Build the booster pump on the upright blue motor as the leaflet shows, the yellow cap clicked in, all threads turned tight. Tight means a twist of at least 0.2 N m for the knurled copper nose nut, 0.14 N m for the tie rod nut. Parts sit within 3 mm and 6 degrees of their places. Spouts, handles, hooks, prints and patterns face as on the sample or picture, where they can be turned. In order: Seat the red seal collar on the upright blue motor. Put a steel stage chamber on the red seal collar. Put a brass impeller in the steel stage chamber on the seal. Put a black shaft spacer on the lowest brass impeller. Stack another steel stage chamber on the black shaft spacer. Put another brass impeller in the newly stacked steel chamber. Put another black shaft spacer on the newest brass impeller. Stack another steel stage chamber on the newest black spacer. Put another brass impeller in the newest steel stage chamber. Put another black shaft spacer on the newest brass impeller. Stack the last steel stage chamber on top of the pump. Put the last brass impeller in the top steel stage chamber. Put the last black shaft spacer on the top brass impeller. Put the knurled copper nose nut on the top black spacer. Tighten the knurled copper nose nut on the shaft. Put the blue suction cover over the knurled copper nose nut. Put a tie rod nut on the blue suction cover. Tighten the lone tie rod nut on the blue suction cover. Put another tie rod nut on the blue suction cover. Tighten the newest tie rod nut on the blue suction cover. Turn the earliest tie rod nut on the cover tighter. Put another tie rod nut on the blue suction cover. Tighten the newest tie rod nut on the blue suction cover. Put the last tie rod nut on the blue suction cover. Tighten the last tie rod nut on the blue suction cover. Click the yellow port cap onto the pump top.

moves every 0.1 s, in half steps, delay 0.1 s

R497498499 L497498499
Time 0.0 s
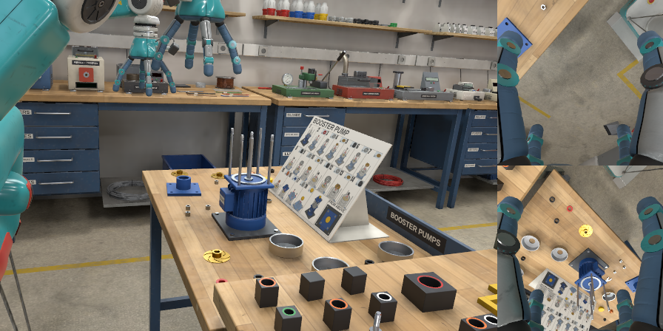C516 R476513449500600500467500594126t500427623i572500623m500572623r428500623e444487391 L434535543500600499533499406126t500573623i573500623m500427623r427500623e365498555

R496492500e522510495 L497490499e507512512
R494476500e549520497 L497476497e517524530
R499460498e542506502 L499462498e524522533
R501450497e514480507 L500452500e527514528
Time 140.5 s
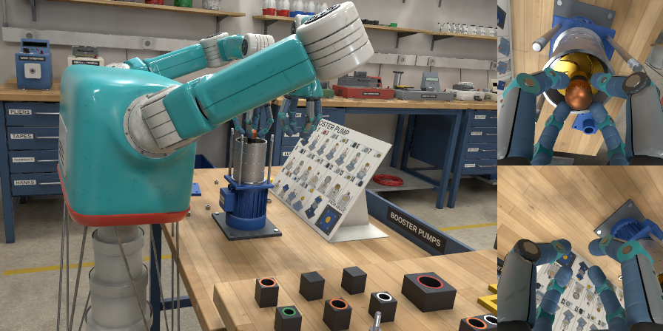C516 R530547495500600500467500594028t500479623i521500623m500521623r480500623e530499423 L505558537500600500489500401033t500523623i523500623m500477623r476500623e477510602

L497498499500382500500
L497496499501380502500e486466493
L497496499501380502500
L500496500500382500500
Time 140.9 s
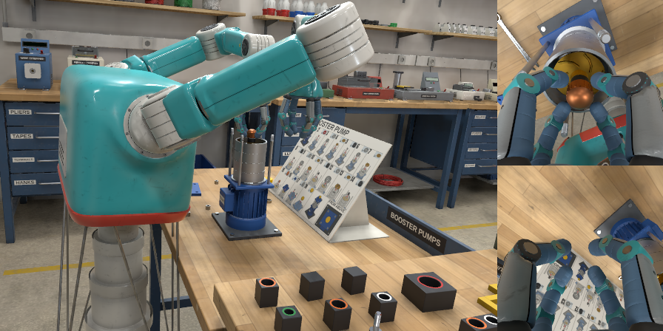C516 R530547495500600500467500594028t500479623i521500623m500521623r480500623e530499423 L505558537500600500578500438034t500523623i524500623m500476623r476500623e474502601

L498498501500382500500
L497498499501382502500
L499498498501382502500
L500498500502380499500e482460482
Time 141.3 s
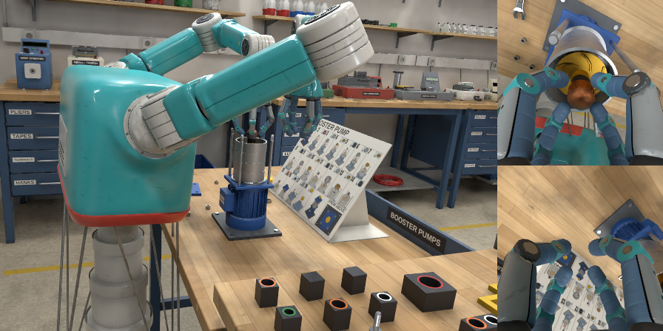C516 R530547495500600500467500594028t500479623i521500623m500521623r480500623e530499423 L505558537500600500600500510034t500523623i524500623m500476623r476500623e471497600

L498496501502382499500
L497496499500382500500
L498496501500390500500
L498496501500430500500
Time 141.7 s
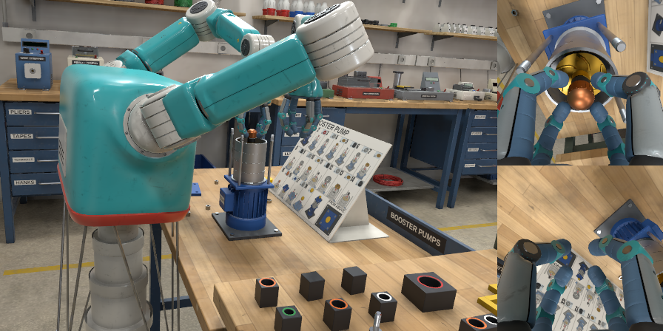C516 R531547495500600500467500594028t500479623i521500623m500521623r480500623e530499423 L505558537500600500547500588034t500523623i524500623m500476623r476500623e466487595

hold
hold
hold
L499498498t500493501i491500500m500508501r508500501
L499500498t500489501i488500500m500511501r511500501
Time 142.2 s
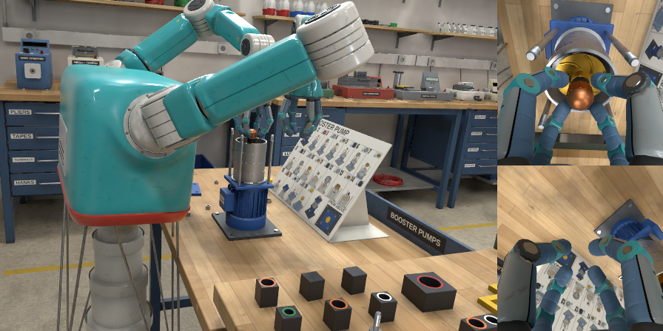C516 R531547495500600500467500594028t500479623i521500623m500521623r480500623e530499423 L505558537500600500537500593034t500523623i524500623m500476623r476500623e466486594

Lt500489500i488500500m500512500r512500500
L500500500500508500500t500497499i495500498m500505498r505500498
L497502499500548500500t500493495i489500493m500512493r511500493
L497502499500594500500t500488492i481500488m500519488r518500488
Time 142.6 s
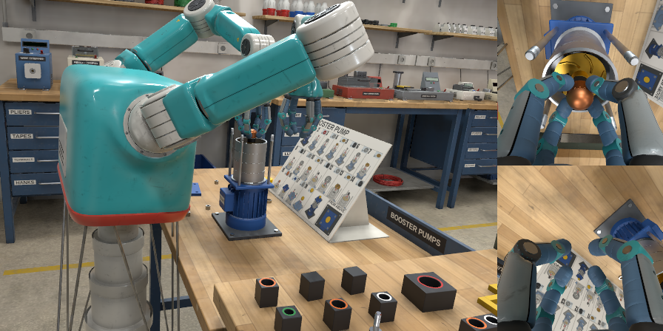C516 R530547495500600500467500594028t500479623i521500623m500521623r480500623e530499423 L505558537500600500539500592022t500517625i518500625m500482625r482500625e466487594

L499500498500616500500t500486491i481500488m500520488r520500488
L499498498500618500500t500487493i482500490
L497498499500618500500m500518490r518500490
L497496499499618498500e514530514
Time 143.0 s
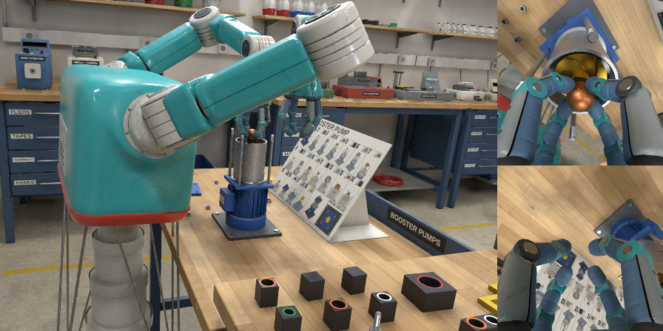C516 R530547495500600500467500594028t500479623i521500623m500521623r480500623e530499423 L505558537500600500593500538020t500517622i516500622m500483623r483500623e470494598

L497496499499620498500
L497498499499620498500
L497498499500618500500
L497496499500618500500
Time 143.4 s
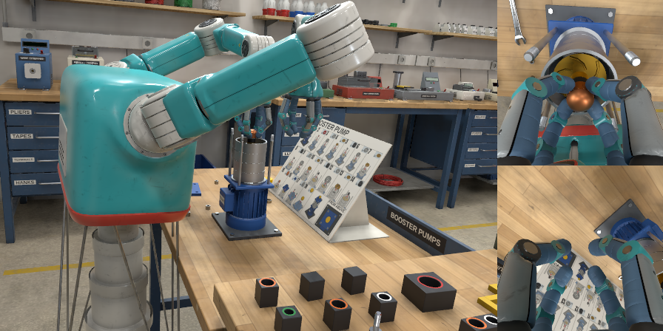C516 R531547495500600500467500594028t500479623i521500623m500521623r480500623e530499423 L506558537500600500582500442020t500517623i516500622m500483623r483500622e474503601

L497496499500620500500
L497496499499620498500
L497496499499618498500e510526503
L497496499500618500500
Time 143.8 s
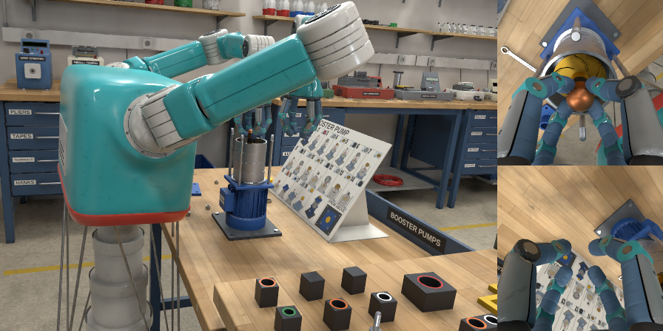C516 R531547495500600500467500594028t500479623i521500623m500521623r480500623e530499423 L506558537500600500506500400020t500517623i516500622m500483623r483500622e477510602

L497496499500620500500
L497496499497620499500
L497496499499620498500
L497496499499620498500
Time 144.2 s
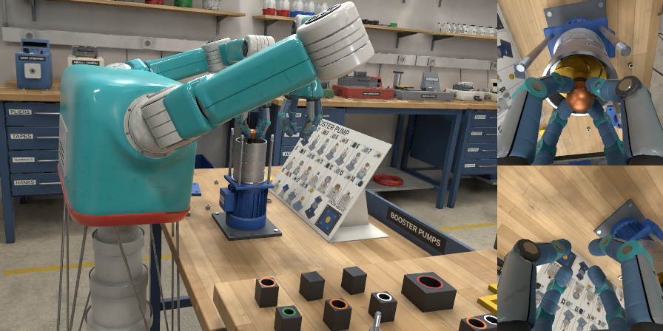C516 R531547495500600500467500594028t500479623i521500623m500521623r480500623e530499423 L506558537500600500426500432020t500517623i516500622m500483623r483500622e479516603

L497496499500618500500e504516500
L497496499500612500500t500490495i486501493m500514493r514501493
L497496499500570500500t500497498i495500498m500505498r505500498
L497494499t500501500i501500500m500499500r499500500
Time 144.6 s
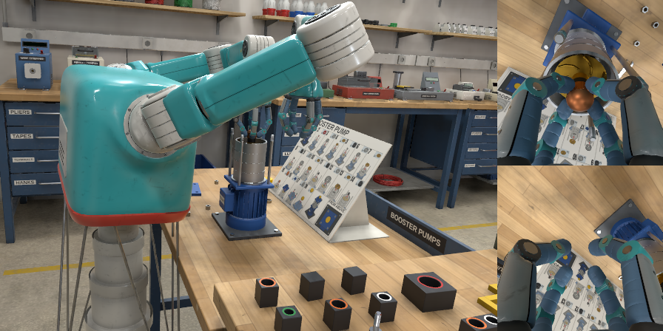C516 R531547495500600500467500594028t500479623i521500623m500521623r480500623e530499423 L505558537499600500400499508020t500517623i516500623m500483623r483500623e480519602

L497494499500504500500t500502500i502500500m500498500r498500500
L497494499500492500500t500503500i503500500m500497500r497500500
L497494499500450500500t500504500i504500500m500497500r496500500
L500496500500406500500
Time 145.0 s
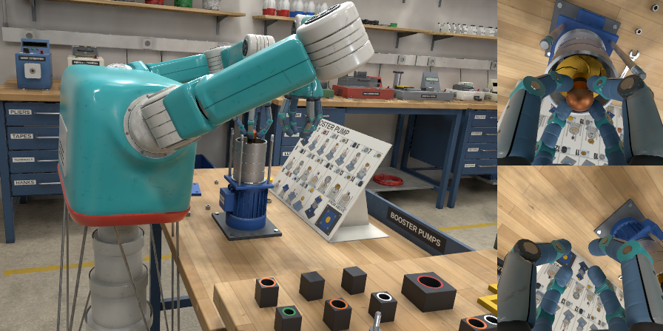C516 R531547495500600500467500594028t500479623i521500623m500521623r480500623e530499423 L505558537499600500401499511026t500519623i519500623m500480623r480500623e480519602

L500498500502386499500m500498500r498500500
L498498501501382502500t500501500i502500500m500498500r499500500
L497498499501382502500t500501500i502500500r499500500
L497498499500380500500t500501500e489470500
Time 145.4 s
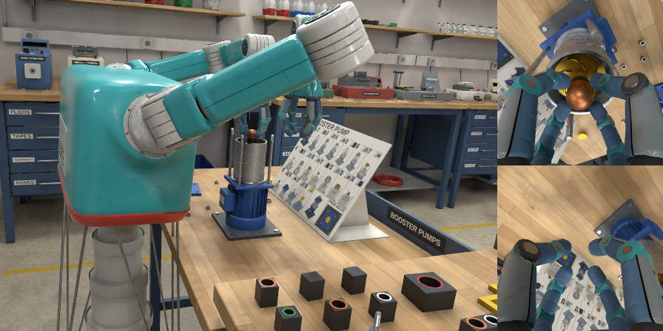C516 R530547495500600500467500594028t500479623i521500623m500521623r480500623e530499423 L505558537500600500429500429032t500522623i522500623m500477623r477500623e478514603

L499498498500380500500m500499500
L498496501501382502500t500501500
L498498501501382502500
L499498498500382500500
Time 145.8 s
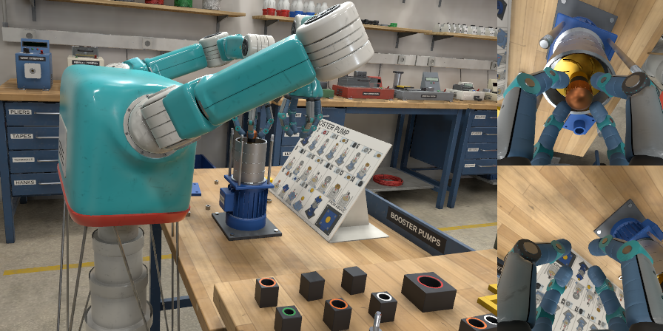C516 R530547495500600500467500594028t500479623i521500623m500521623r480500623e530499423 L505558537499600500511500401034t500523623i524500623m500476623r477500623e476507602

L499498498500380500500e487466495
L498496501501380502500
L498496501501382502500
L498498501503382501500
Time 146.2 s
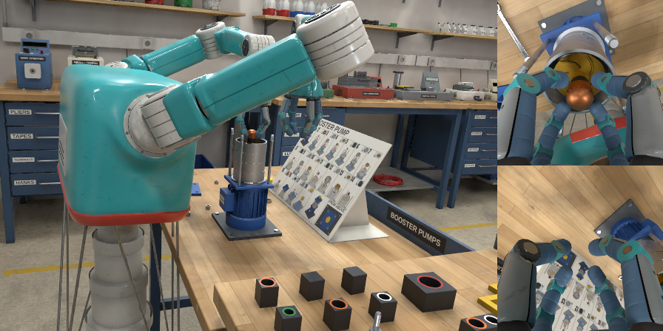C516 R530547495500600500467500594028t500479623i521500623m500521623r480500623e530499423 L505558537499600500584500446034t500524623i524500623m500476623r477500623e473500601

L497498499502380499500
L499498498500380500500
L497496499500382500500e482464483
L498496501501382502500
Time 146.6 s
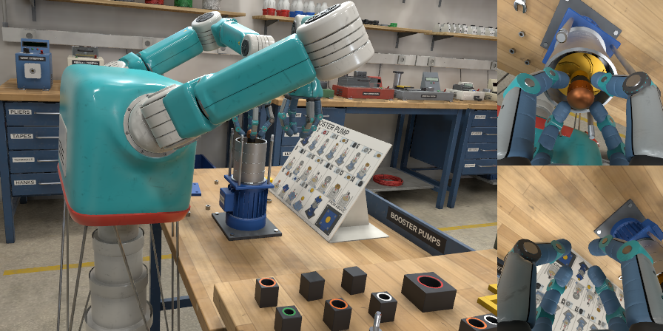C516 R530547495500600500467500594028t500479623i521500623m500521623r480500623e530499423 L505558537500600500598500521034t500524623i524500623m500476623r477500623e471495599

L498496501501382502500
L500496500500390500500
L500496500500430500500
L497498499500476500500
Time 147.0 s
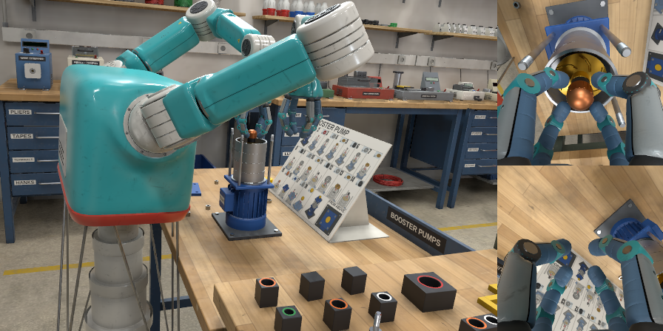C516 R530547495500600500467500594028t500479623i521500623m500521623r480500623e530499423 L505558537500600500547500588034t500524623i524500623m500476623r477500623e467488595

hold
hold
Lt500497500i496500500m500505500r504500500
L497500499t500489500i488500500m500512500r512500500
Lt500489500m500513500
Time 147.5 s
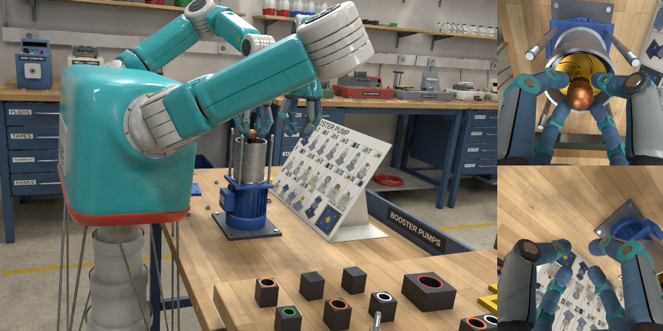C516 R530547495500600500467500594028t500479623i521500623m500521623r480500623e530499423 L505558537500600500537500593033t500523623i523500623m500477623r477500623e466487595

L500500500502508499500t500495500i495500499m500503499r505500499
L500500500502548499500t500498497i494500496m500508495r507500495
L497500499500590500500t500493494i487500491m500515490r514500491
L497500499498612501500t500491494i485500491m500517490r516500491
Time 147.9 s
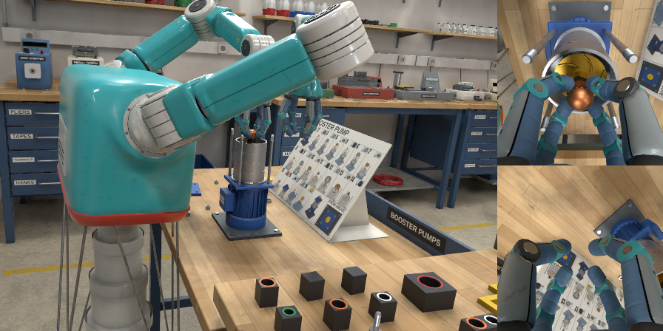C516 R530547495500600500467500594028t500479623i521500623m500521623r480500623e530499423 L505558537500600501551499586021t500517623i517500623m500483624r483500624e467488595

L498498501500614500500t500493497i489500495m500513494r512500494e515530515
L497496499499614498500m500512494
L499496498499616498500t500493497i489500495m500513494r513500494
L499496498500616500500m500512494r512500494
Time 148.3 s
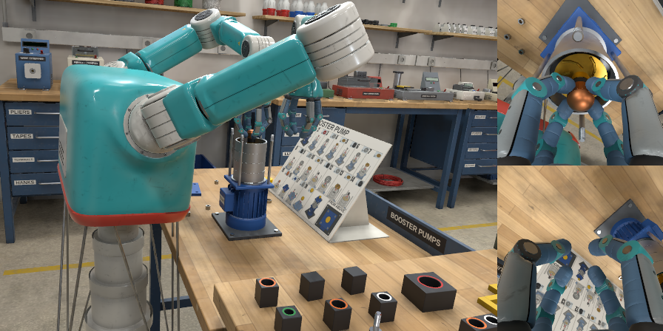C516 R530547495500600500467500594028t500479623i521500623m500521623r480500623e530499423 L505559537500600500600500509020t500517622i516500622m500484622r483500622e472497600

L497496499500614500500
L497496499499616498500
L497496499499616498500
L497496499500616500500
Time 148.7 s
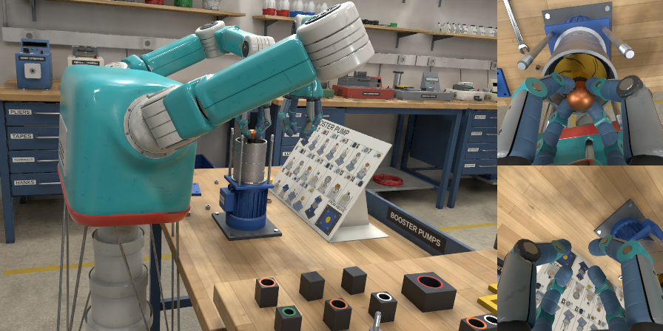C516 R531547495500600500467500594028t500479623i521500623m500521623r480500623e530499423 L505559537500600500571500430020t500517622i516500622m500484623r483500622e475505602

L497496499500616500500i488500494m500513494r513500494e509524505
L497496499499616498500i489500494m500512494r512500494
L497496499499610498500
L497496499500584500500
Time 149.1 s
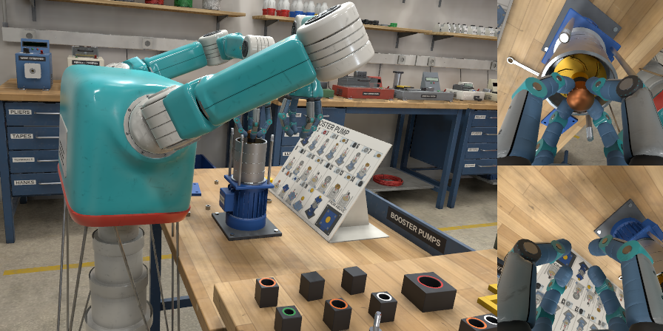C516 R531547495500600500467500594028t500479623i521500623m500521623r480500623e530499423 L506559537500600500493500400020t500517622i516500622m500484623r483500622e477510603

L497496499500554500500i488500494m500513494r513500494
L497496499500542500500t500491495i486500493m500515492r515500492
L497496499500538500500t500490495i484500492m500517491r516500491
L497496499500538500500t500489494i483500491m500518490r517500491
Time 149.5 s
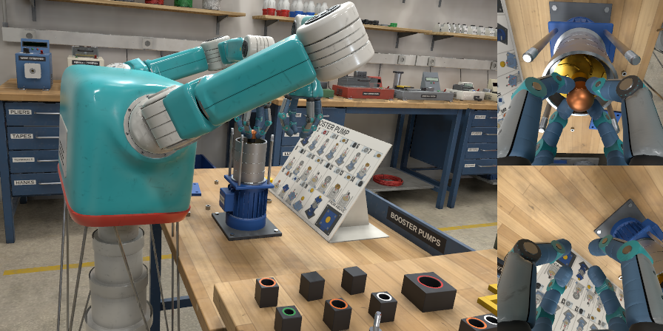C516 R531547495500600500467500594028t500479623i521500623m500521623r480500623e530499423 L506559537500600500453500412019t500516622i516500622m500484623r484500622e478513603

L497496499500544500500
L497496499500572500500
L497496499499600498500
L497496499499612498500
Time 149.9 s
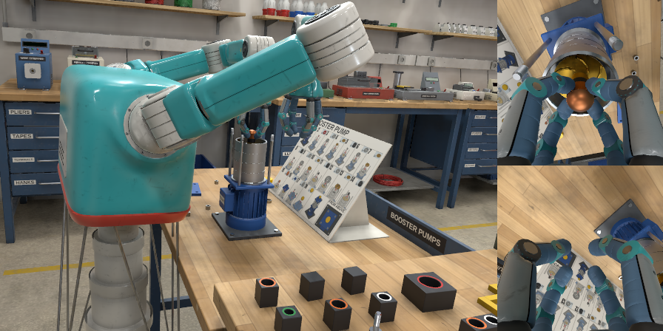C516 R531547495500600500467500594028t500479623i521500623m500521623r480500623e530499423 L506559537500600501425500433019t500516622i516500622m500484622r484500622e479515602

L497496499500614500500
L497496499500618500500
L497496499499612498500
L497496499500570500500
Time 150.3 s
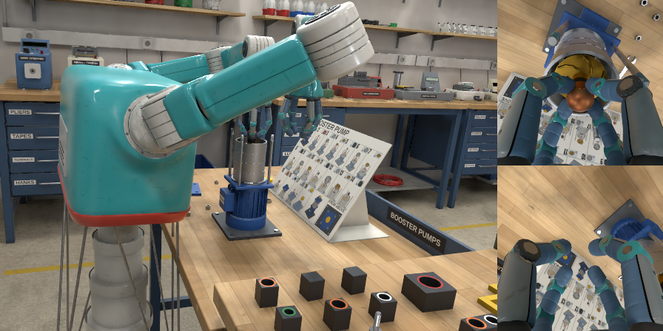C516 R531547495500600500467500594028t500479623i521500623m500521623r480500623e530499423 L506559537500600500401500511019t500516622i516500622m500484622r484500622e480520602

L497496499500528500500
hold
hold
L497494499t500492496i487501493m500514493r513501493e496486502
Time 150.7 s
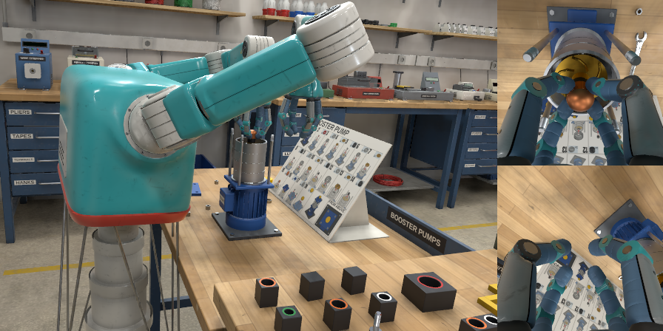C516 R531547495500600500467500594028t500479623i521500623m500521623r480500623e530499423 L506559537500600500408500540020t500517622i516500622m500484622r483500622e480521602

Lt500497499i495500498m500505498r505500498e494480502
L497492499t500501500i501500500m500499500r499500500e496482500
L497492499500498500500t500502500i502500500m500498500r498500500e494484502
L497494499500466500500t500503500i503500500m500497500r497500500e494480500
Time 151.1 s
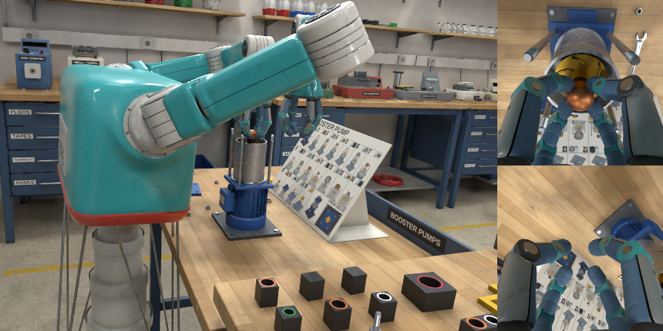C516 R531547495500600500467500594028t500479623i521500623m500521623r480500623e530499423 L505558537500600500409500540023t500518622i518500623m500482623r482500623e479517602

L497496499500430500500t500503500i503500500r497500500
L497498499501414502500t500502500
L500498500501412502500i503500500m500497500r497500500
L500498500500414500500t500502500m500497500
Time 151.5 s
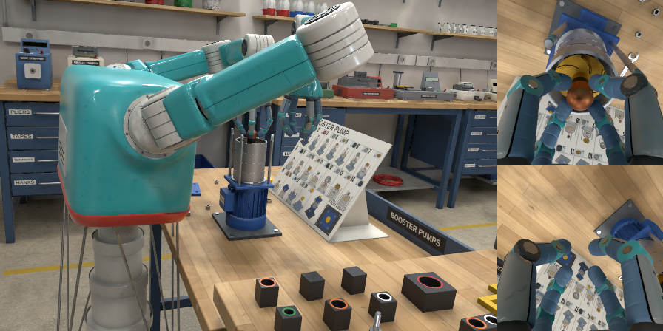C516 R530547495500600500467500594028t500479623i521500623m500521623r480500623e530499423 L505558536500600500400500498028t500521622i521500623m500480623r479500623e478514602

L498496501500418500500t500498501i496500500m500504500r504500500
L497498499500448500500t500490501i489500500m500511500r511500500
hold
L497500499t500498499i497500499m500504498r503500499
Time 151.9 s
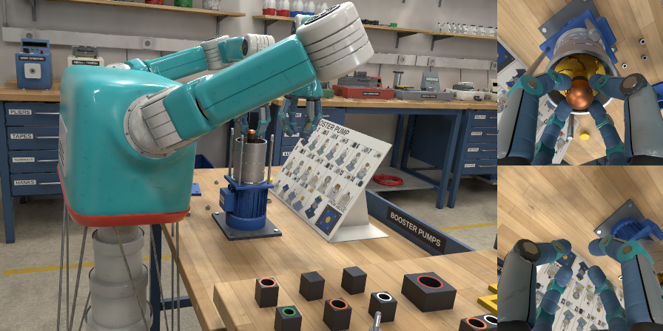C516 R530547495500600500467500594028t500479623i521500623m500521623r480500623e530499423 L505558537500600500416500446021t500517624i517500623m500482624r482500623e477511602

L498502501500500500500t500496495i491500494m500511493r509500494
Lt500491493i484500490m500518489r516500490
L497500499t500488493i482500489m500519489r518500489
Lt500489495i483500491r517500491
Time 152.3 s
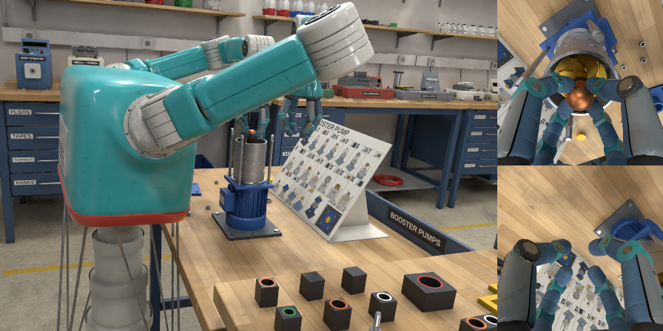C516 R531547495500600500467500594028t500479623i521500623m500521623r480500623e530499423 L505559537500600500416500446019t500516622i516500622m500484622r484500622e477512603

Lr516500491
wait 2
L497498499500512500500
L497498499500524500500
L497498499500530500500
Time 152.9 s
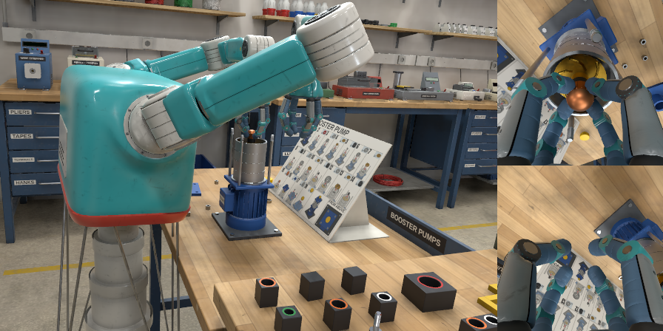C516 R531547495500600500467500594028t500479623i521500623m500521623r480500623e530499423 L505559537500600500413500451019t500516622i516500622m500484622r484500622e477512603

L497498499500530500500
L497498499500530500500
L497498499500530500500
L497498499500520500500
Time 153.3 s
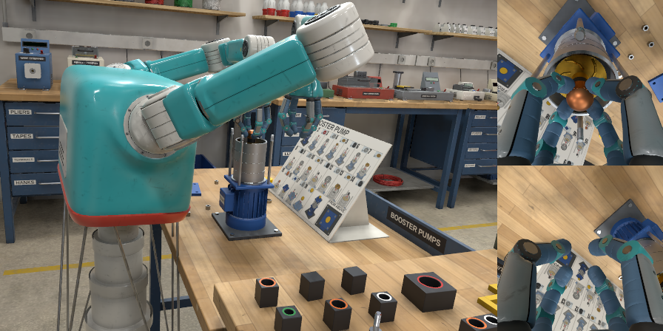C516 R531547495500600500467500594028t500479623i521500623m500521623r480500623e530499423 L506558537500600500405500469020t500517622i516500622m500484622r483500622e478513603

hold
Lt500488494m500517491
hold
Lt500491496i487500494m500513494r513500494
Lt500497499i495500498m500504498r505500498
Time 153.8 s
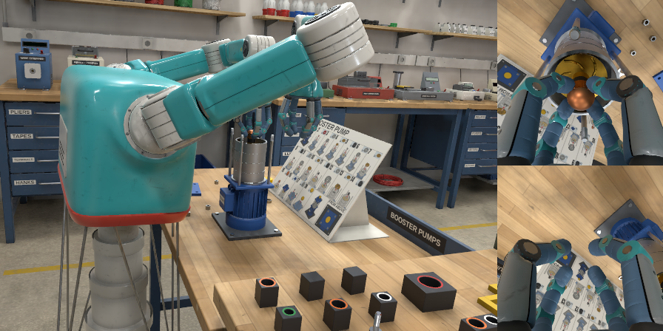C516 R531547495500600500467500594028t500479623i521500623m500521623r480500623e530499423 L506558537499600500403500474020t500518623i516500622m500484622r483500622e478514603

L495496498t500501500i501500500m500499500r499500500
L495494498t500502500i502500500m500498500r498500500
Lt500503500i503500500m500497500r497500500
Lt500504500i503500500m500498500r497500500
Lt500503500
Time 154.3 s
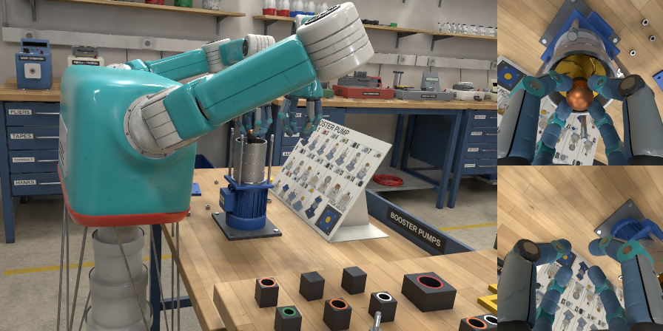C516 R531547495500600500467500594028t500479623i521500623m500521623r480500623e530499423 L505558537499600500403499475026t500520623i519500623m500480623r480500623e478514603

Li502500500m500499499
L500496500
hold
Li501500500m500498500r499500500
L498494501t500501500i502500500m500498501
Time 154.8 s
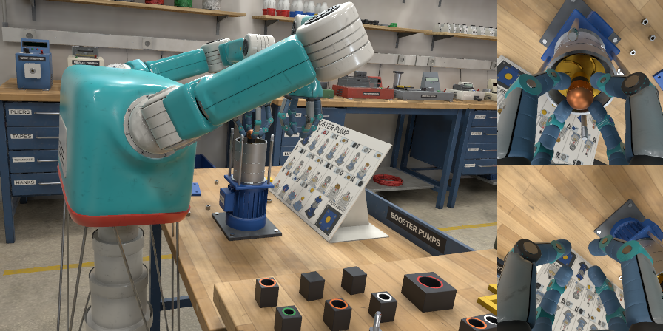C516 R530547495500600500467500594028t500479623i521500623m500521623r480500623e530499423 L505558537499600500403499476031t500523623i522500623m500479622r478500623e478514602

L497476499m500498501r498500500
L497456499t500504500i505500500m500495501r495500500e491470495
L497450499t500512500i513500500m500487500r487500500e491468493
L498454501501500497500t500513500i513500500m500487500r487500500
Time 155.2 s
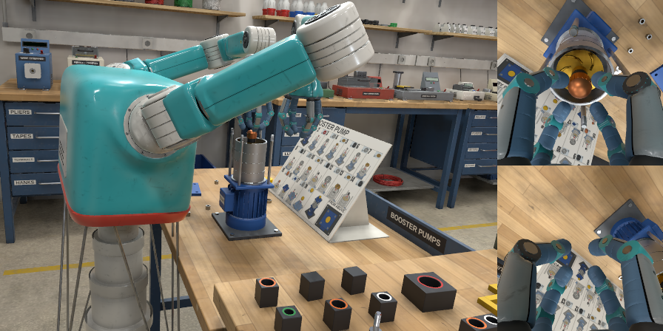C516 R531547495500600500467500594028t500479623i521500623m500521623r480500623e530499423 L505552537499600500403500476036t500525623i525500623m500476623r475500623e477511602

L500472500
L500488500500500500500t500504500
hold
Lm500499500
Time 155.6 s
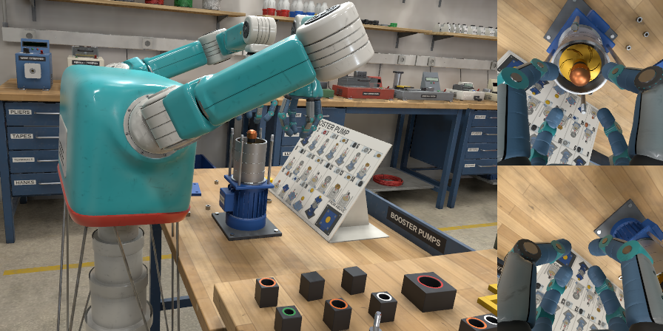C516 R530547495500600500467500594028t500479623i521500623m500521623r480500623e530499423 L505547537500600500403500476059t500537623i536500623m500464623r464500623e476507601

hold
hold
L499500498
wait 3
B497500497
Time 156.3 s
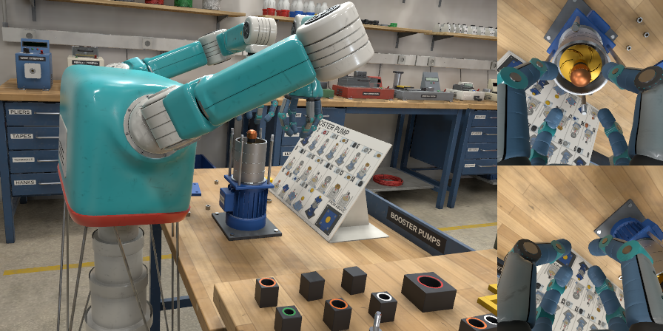C516 R530547495500600500467500594028t500479623i521500623m500521623r480500623e530499423 L505548536500600500403500476060t500537623i537500623m500464623r463500623e476507601

B487500489
B473501476
B460501464
R491494495 B451500455
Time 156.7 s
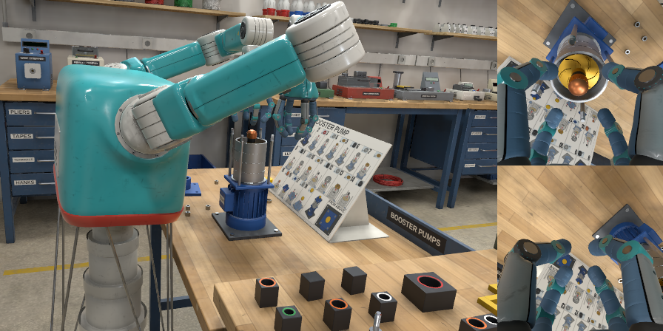C516 R525548490499600499470500595028t500479623i521500623m500521623r480500623e522499418 L501548532500600500402500478060t500537623i537500623m500464623r463500623e474507597

L497498499 B444500446
R499498498 B441500438
B442499436
R500498500 B446498436
